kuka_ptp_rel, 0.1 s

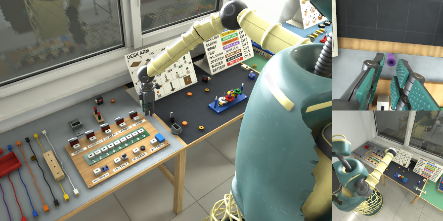R joints 103 -17 42 73 -55 -48 -25, 706 293 46, 0 0 -100, -100 -9 0, 21. Torso joints 704. Base. Camera -362 565 1017, 71 -25 -66, -33 -94 0

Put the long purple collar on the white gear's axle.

PTP_REL {A1 -0.74, A2 0.26, A3 0.54, A4 -0.32, A5 -1.14, A6 -0.44, A7 0.40}
